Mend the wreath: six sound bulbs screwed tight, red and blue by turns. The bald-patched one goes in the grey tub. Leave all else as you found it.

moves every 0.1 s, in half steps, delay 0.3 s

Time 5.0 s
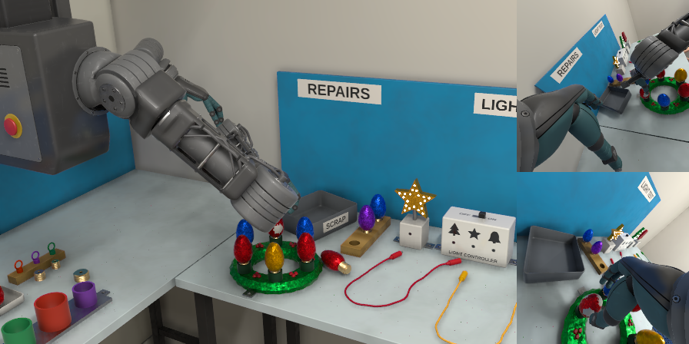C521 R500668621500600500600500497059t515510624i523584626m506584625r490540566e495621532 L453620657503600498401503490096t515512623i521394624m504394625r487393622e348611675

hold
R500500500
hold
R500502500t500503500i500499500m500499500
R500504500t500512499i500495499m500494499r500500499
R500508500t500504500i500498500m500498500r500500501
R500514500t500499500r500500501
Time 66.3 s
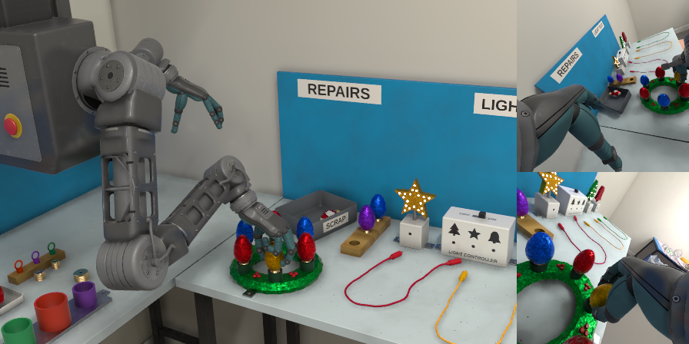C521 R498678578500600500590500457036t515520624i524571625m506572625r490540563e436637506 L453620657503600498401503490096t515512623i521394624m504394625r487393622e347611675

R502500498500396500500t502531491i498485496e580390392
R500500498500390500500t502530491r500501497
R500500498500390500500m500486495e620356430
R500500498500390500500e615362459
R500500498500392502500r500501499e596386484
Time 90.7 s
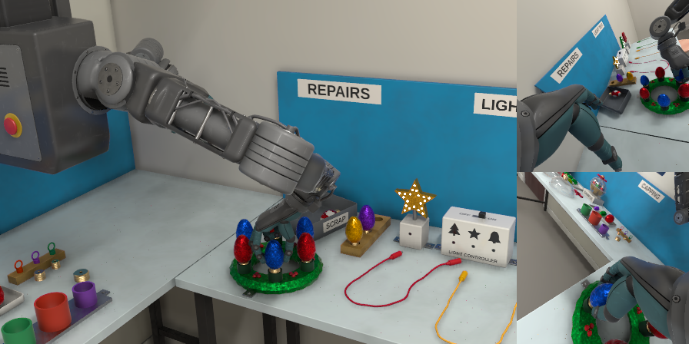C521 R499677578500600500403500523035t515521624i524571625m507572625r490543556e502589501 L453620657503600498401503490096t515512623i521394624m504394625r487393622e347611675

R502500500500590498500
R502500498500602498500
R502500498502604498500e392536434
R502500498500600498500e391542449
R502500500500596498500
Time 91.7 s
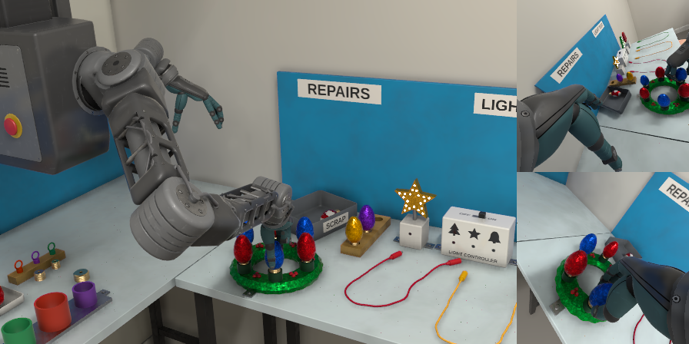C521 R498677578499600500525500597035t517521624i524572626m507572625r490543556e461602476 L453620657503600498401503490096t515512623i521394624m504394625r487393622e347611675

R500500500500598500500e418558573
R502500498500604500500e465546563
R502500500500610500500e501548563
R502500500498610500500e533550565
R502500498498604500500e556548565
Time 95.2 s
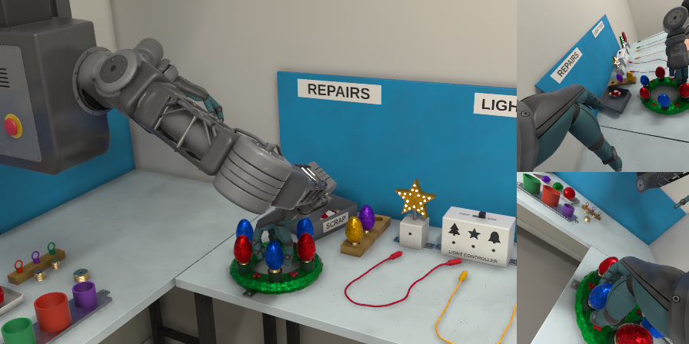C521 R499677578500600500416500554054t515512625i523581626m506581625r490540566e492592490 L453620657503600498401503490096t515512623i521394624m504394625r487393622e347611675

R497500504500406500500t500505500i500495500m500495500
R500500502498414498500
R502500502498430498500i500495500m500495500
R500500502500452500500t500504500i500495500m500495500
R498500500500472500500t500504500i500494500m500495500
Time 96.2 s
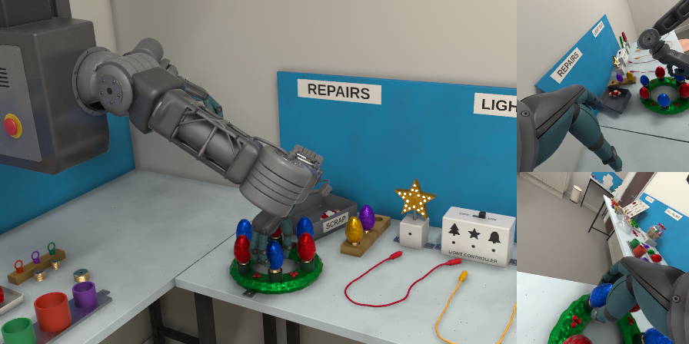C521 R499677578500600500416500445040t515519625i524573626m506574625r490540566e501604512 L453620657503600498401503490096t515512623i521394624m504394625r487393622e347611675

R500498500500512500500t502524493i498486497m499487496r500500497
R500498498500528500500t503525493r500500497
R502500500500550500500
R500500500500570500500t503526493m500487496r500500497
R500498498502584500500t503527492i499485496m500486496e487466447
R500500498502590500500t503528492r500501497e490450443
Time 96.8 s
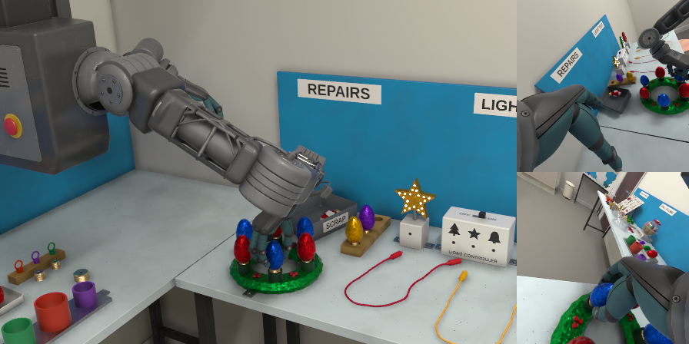C521 R499678578500600500411500454036t515521624i523572625m506572625r490541561e501603511 L453620657503600498401503490096t515512623i521394624m504394625r487393622e347611675

R500500500500590500500e478462441
R500500500500588500500r500501498
R500500500502592500500
R502500500502600500500r500501499
R502500500500606500500
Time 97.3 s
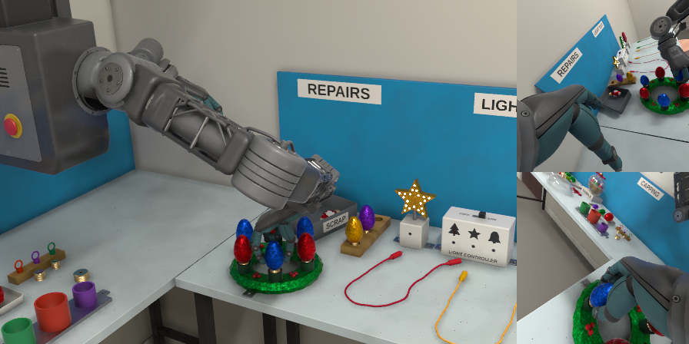C521 R499678578500600500402500519036t515521624i524572625m506572625r490541558e498594498 L453620657503600498401503490096t515512623i521394624m504394625r487393622e347611675

R500500500500608498500
R500500500500606498500
R500500500502602500500e386544466
R502500500502600500500
R502498500502598498500e334600520
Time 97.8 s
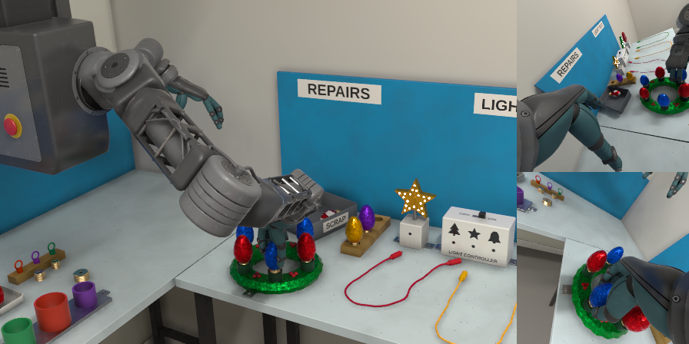C521 R499678578500600499464501593036t515521624i524572625m506572625r490543556e477597481 L453620657503600498401503490096t515512623i521394624m504394625r487393622e347611675

R502500500500598498500
R500500502500600500500e352588570
R500500500500604500500e401560566
R502500500500606500500e443548561
R502500502500608498500e479548563
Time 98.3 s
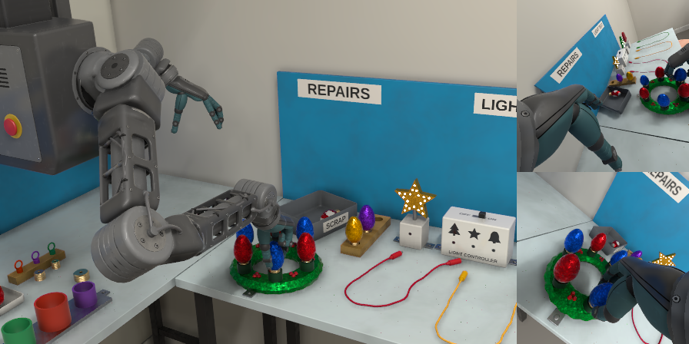C521 R498678578500600500552500585036t516521624i524572625m506572625r490543556e439617482 L453620657503600498401503490096t515512623i521394624m504394625r487393622e348611675

R502500502500610498500e515548564
R502500500500610500500e546550565
R502500500500600500500e560546563
R502500500498586500500t503526493i498487497m500488496e561536559
R502498500498564500500t501512498i499494499m500494498e542526550
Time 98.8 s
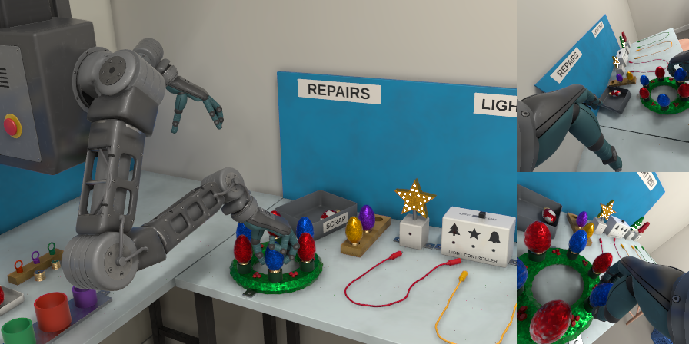C521 R498678578499600500600501504036t515521624i524572625m506572625r490543556e425631499 L453620657503600498401503490096t515512623i521394624m504394625r487393622e348611675

R502498500498540500500t500499500i500501500m500501500
R502500500498512500500t500497500i500502500m500502500
R502500498498490500500t501496500i500504500m500504500
R502500498498464500500t501492500i500508500m500508500r500499503
R500500498498440502500t501494500i500506500r500498506
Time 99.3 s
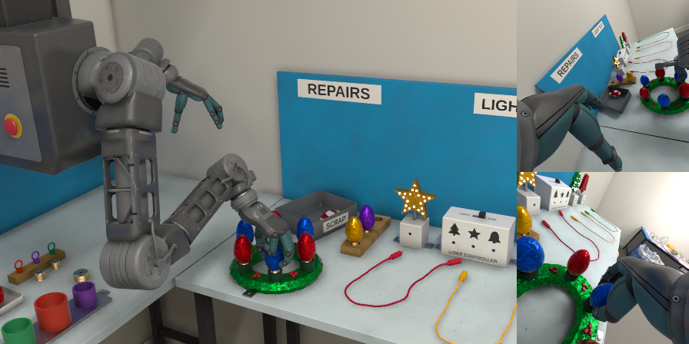C521 R498678579500600501580500439038t514520624i524573625m506573625r490543556e435640513 L453620657503600498401503490096t515512623i521394624m504394625r487393622e347611675

R500502498500416502500t500497500m500504500r500498506e545436394
R500500498500400500500r500499506
R500500498500390500500r500500504e581384382
R498500500500388500500t500501500r500500503
R500500500500388500500e615354425
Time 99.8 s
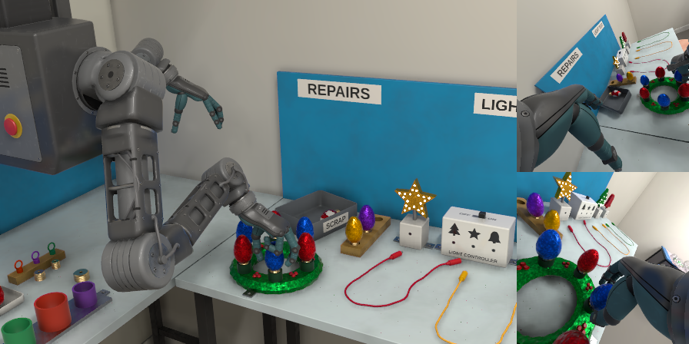C521 R498678578500600500597500475054t515512624i524580625m506581625r490541561e441632499 L453620657503600498401503490096t515512623i521394624m504394625r487393622e347611675

R500500500500390502500e615356455
R500500500500404502500e589388481
R500498502502426502500e554430495
R500500500502438502500e524468500
R502500498500442500500e512486502
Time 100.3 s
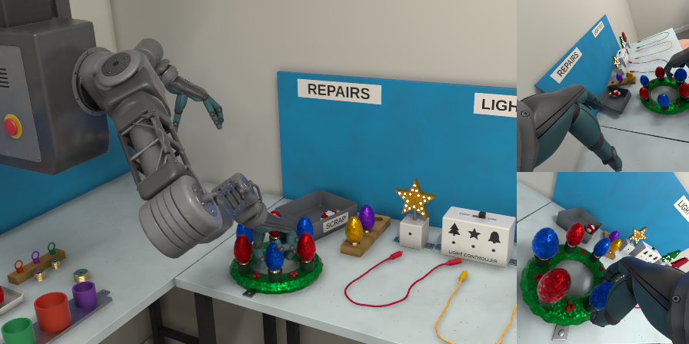C521 R499679577501600499572501569053t515513624i524580625m506581625r490540566e467599476 L453620657503600498401503490096t515512623i521394624m504394625r487393622e347611675

R502500498500442500500e517490507
R500500500500440500500e529486511
R502500500500440500500e539486519
R500500500500438500500e539490521
R500500500500432500500e526514523
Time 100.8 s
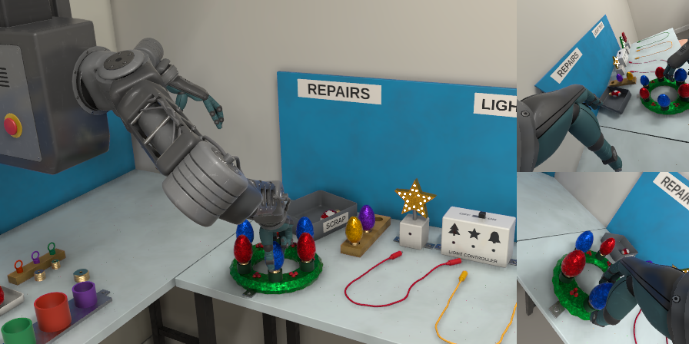C521 R499678577500600499525501597053t515513624i524580625m506581625r490540566e475588476 L453620657503600498401503490096t515512623i521394624m504394625r487393622e347611675

R500500500500424500500e512542524
R498500502500414500500e524544537
R497500504500402500500
R500498502500398500500
R504498501498406500500
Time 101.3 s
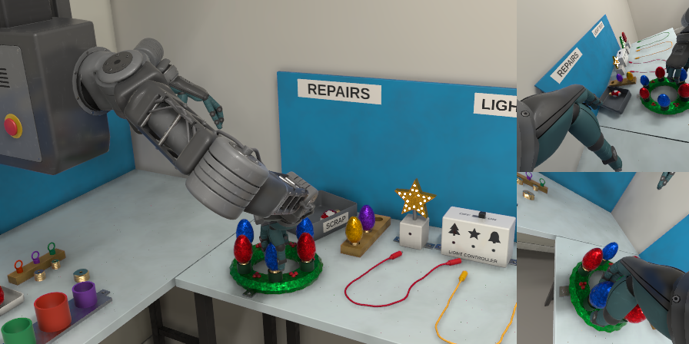C521 R499678577501600500461501592053t515513624i524580625m506581625r490540566e483591482 L453620657503600498401503490096t515512623i521394624m504394625r487393622e348611675

R502500498498416500500e542516560
R500500498498412500500e511556551
R496502501500404500500t500501500i500499500m500499500
R499500504500404500500t500505500i500495500m500495500
R502498502498414500500
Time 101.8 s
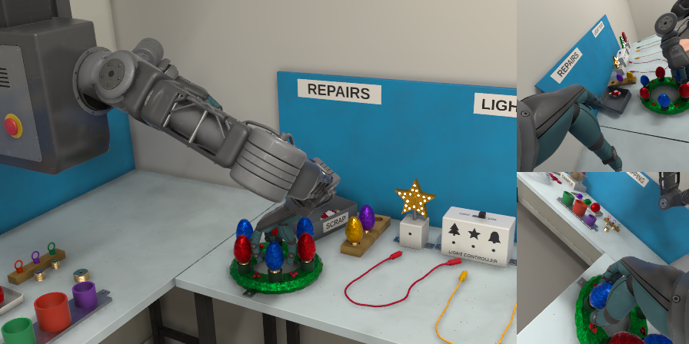C521 R499678578501600500405501530053t515513624i524580625m506581625r490540566e498592498 L453620657503600498401503490096t515512623i521394624m504394625r487393622e347611675

R500500500498436500500t500505500i500495500m500495500
R498500500498460500500t500504500i500495500m500495500
R500500500500478500500t500504500i500495500m500495500
Rt500504500i500495500m500495500
Rt500506499i499497499m500497499
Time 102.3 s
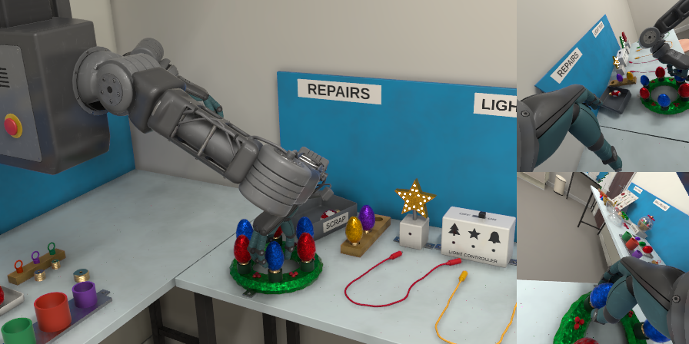C521 R499678578500600500411500454043t515517624i524576625m506576625r490540566e501603511 L453620657503600498401503490096t515512623i521394624m504394625r487393622e348611675

Rt501516496i499492498m500492497r500500498
Rt502526493i498487497m500488496r500500497
Rt502527492i498486497m500487495
R500498500500502500500t502531490i498483496m500484495r500500497
R500498500500512500500t503535488i498481495m500482494r500500497
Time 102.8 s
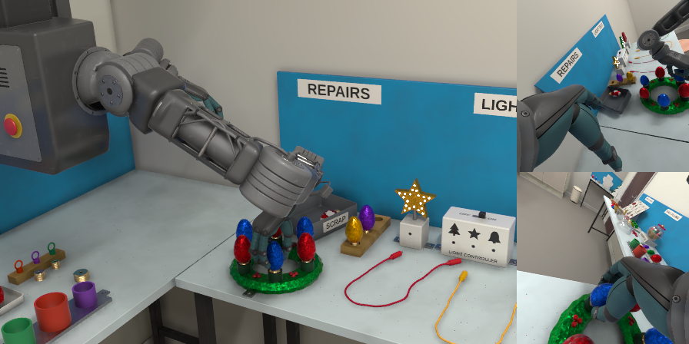C521 R499678578500600500416500445037t516521624i524573625m506573625r490540565e501604512 L453620657503600498401503490096t515512623i521394624m504394625r487393622e347611675

R500498500500524500500t503536487m500482493
R500498500500546498500r500500497
R500500500500568500500t504536486
R500500500500588500500r500501497e487468447
R502498498500598500500e486450439
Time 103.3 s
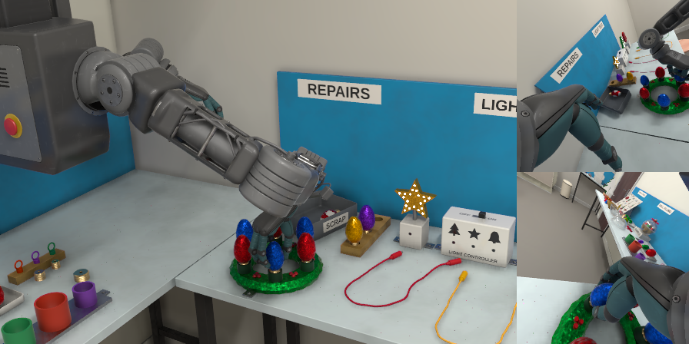C521 R499678578500600500412500453035t515522624i524572625m506572625r490540560e501604511 L453620657503600498401503490096t515512623i521394624m504394625r487393622e347611675

R500498500502594500500
R500498502502588500500r500501499e447500434
R500498500502590500500e415536428
R500500500500600498500
R502500500500606498500r499501499
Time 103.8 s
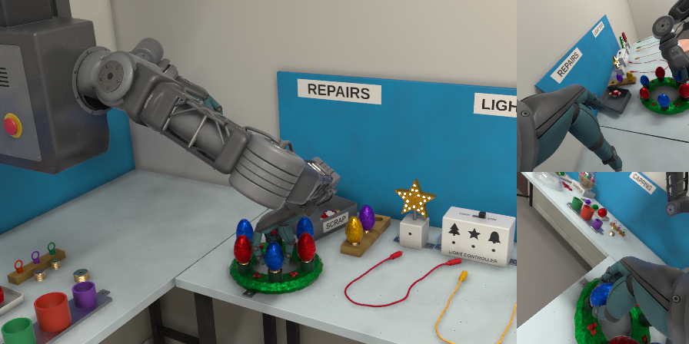C521 R499678578500600500406500535035t515522624i525572625m506572625r490541557e498594498 L453620657503600498401503490096t515512623i521394624m504394625r487393622e347611675

R502498500500610498500
R502498500500610500500
R502498500502606500500e375546474
R502498500502604498500
R502498502500602498500
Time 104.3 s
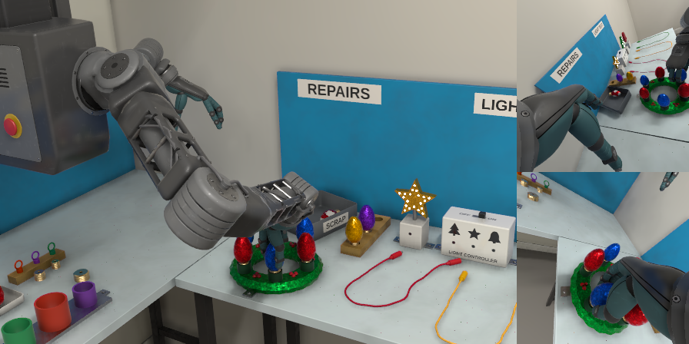C521 R498679577500600499474501597035t516522624i525572625m506572625r489543556e473601481 L453620657503600498401503490096t515512623i521394624m504394625r487393622e347611675

R502498502500598500500
R502500502500600500500e363578574
R502500500498604500500e407556569
R502498500498608498500e446546566
R502500500500610498500e481544564
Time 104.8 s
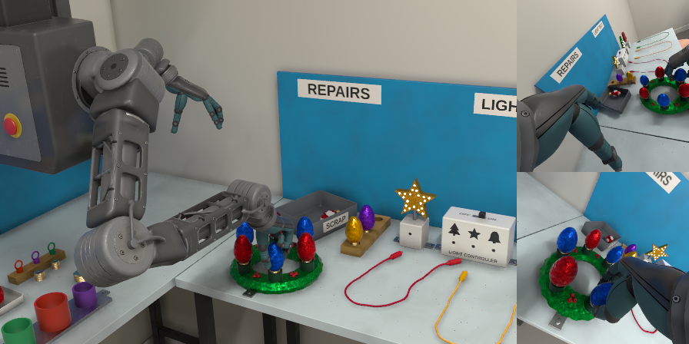C521 R498679578499600500563500578035t516522624i525572625m506572625r489543555e435619484 L453620657503600498401503490096t515512623i521394624m504394625r487393622e347611675

R502500500500610498500e517546564
R504498501500608500500e548548565
R504498499500598500500e558544561
R503498496498584500500t508536487i496481494m499481493e555534556
R503498496498560500500e534524547
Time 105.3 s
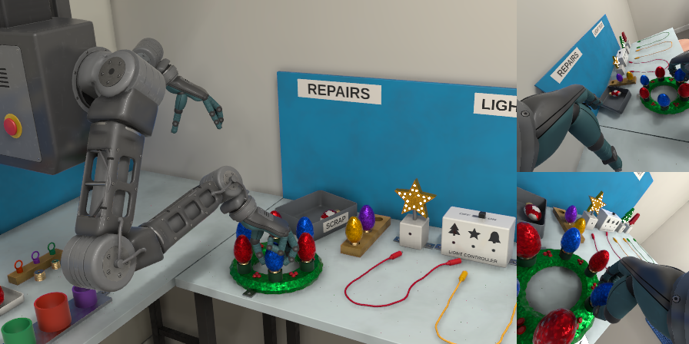C521 R498679579500600501600501490035t513522624i525572625m507573625r489543555e422633501 L453620657503600498401503490096t515512623i521394624m504394625r487393622e348611675

R501498494498538500500t517536488i496483495
R497498491498520502500t523536487m497479492
Rt525536487
Rt526537486
Rt527537486
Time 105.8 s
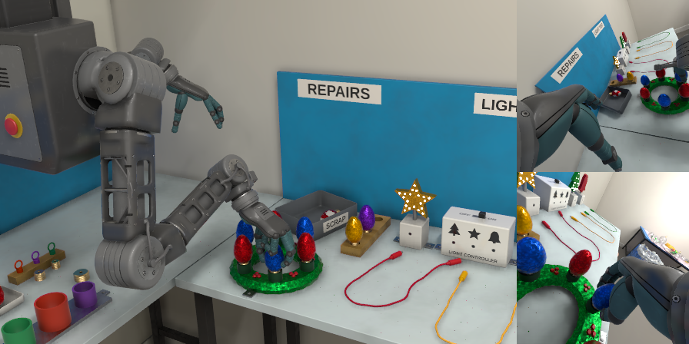C521 R499679580501600501579499439033t501523622i525568625m508574625r489543555e432641515 L453620657503600498401503490096t515512623i521394624m504394625r487393622e347611675

Rt521531491i497487496m498483494
R499496492t509512499i498495499m499493498
Rt499499500i500501500m500501500
R499494494500506502500t499497500i499503500m500503500
R499494496t499496499i500505500m500505500
R500486498500506500500t506485500i500515500m500515500r500498504
R500474500500510500500t510486501i498517500m500511500r501497506
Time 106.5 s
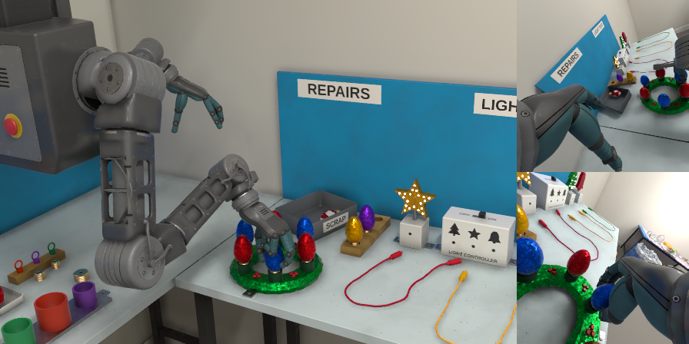C521 R498679579501600500579499438035t502521623i526569625m507574625r489543555e432641515 L453620657503600498401503490096t515512623i521394624m504394625r487393622e348611675

R504448503503518496500t510491501i498510500m499505500r501497507
R508424501506524491500t507499501r500499506
R518418501512524476500r500500504
R526426501519522463500t502501501i500499500r500501503
R535436500525518452500
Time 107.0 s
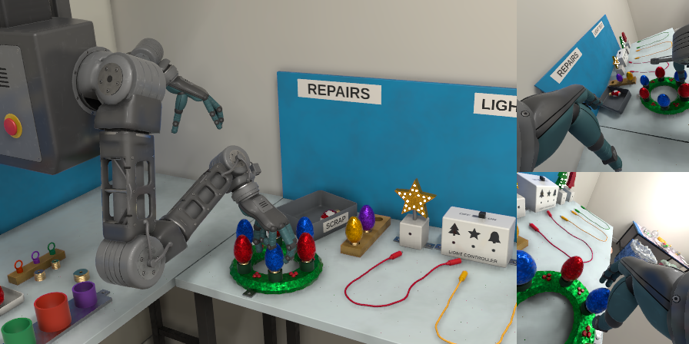C521 R499672578502600501573499432065t510506624i524587625m507587625r490540561e432642519 L453620657503600498401503490096t515512623i521394624m504394625r487393622e347611675

R539442499530516444500t501500500
R541448499532512445500e489486459
R536454500529510448500e521482447
R530464501523508459500e541482448
R520476501517504474500e530486467
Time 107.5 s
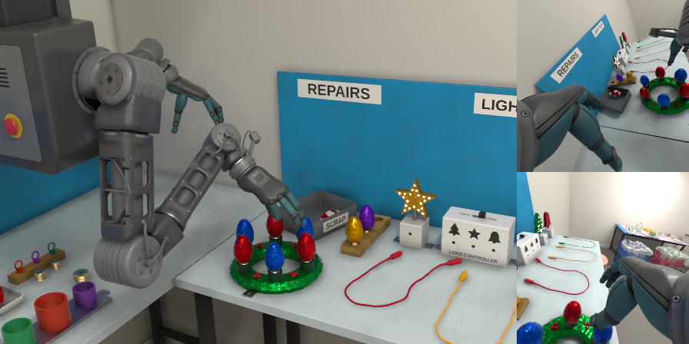C521 R508653579537591517557492418063t514507625i524586625m506586625r490540566e430642519 L453620657503600498401503490096t515512623i521394624m504394625r487393622e347611675

R510490502508502487500e511494486
hold
R500500500
hold
hold
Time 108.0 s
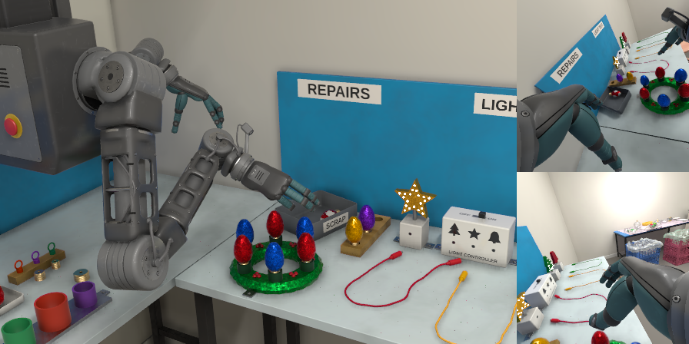C521 R516644580564571529549491413063t515508624i524586625m506586625r490541566e435638509 L453620657503600498401503490096t515512623i521394624m504394625r487393622e347611675

hold
hold
hold
hold
hold
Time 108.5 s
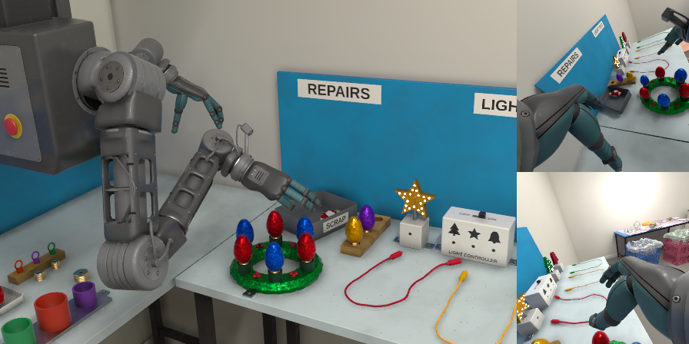C521 R516644580565571529548491413063t515507624i524586625m506586625r490541566e435639509 L453620657503600498401503490096t515512623i521394624m504394625r487393622e347611675

hold
hold
hold
hold
hold
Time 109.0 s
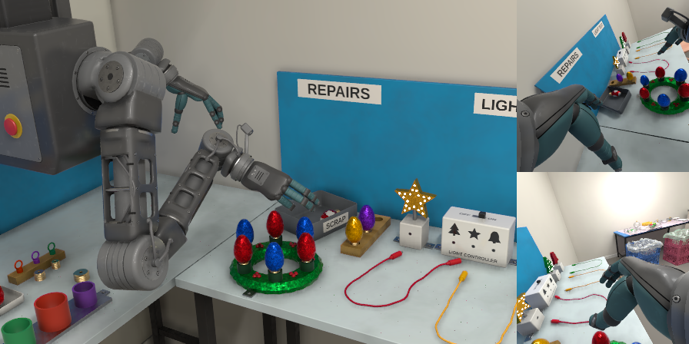C521 R516644580565571529548491413063t515507624i524586625m506586625r490541566e435639509 L453620657503600498401503490096t515512623i521394624m504394625r487393622e347611675

done
